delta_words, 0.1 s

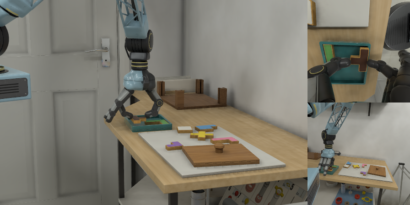R -55 396 1723, -2 100 -1, -97 -2 -23, 42, tips 0 -33 158, 30 114 165, 0 32 160, -30 112 167. Camera 438, 0 19 98, 100 1 0

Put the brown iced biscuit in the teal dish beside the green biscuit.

R down 1 close 15t500502499i500500500m500498500r500506495
